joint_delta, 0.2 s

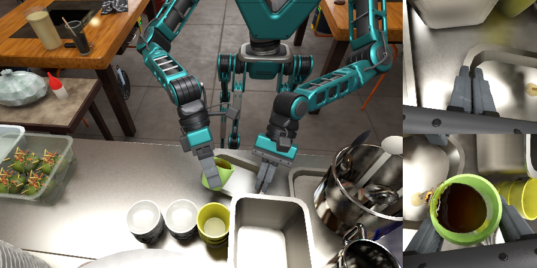R joints 53 31 -49 79 -125 61 -72, 636 -152 85, 54 35 -77, 78 13 61, 69. L joints 55 6 -65 67 -152 60 39, 620 -32 30, 60 -23 -77, -34 -94 1, 6. Torso joints 186. Camera 934 -116 591, -64 -12 -76, -13 99 -5

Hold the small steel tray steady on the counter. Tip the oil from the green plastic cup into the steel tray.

R491508493513494460450496 L501498497499495502500498
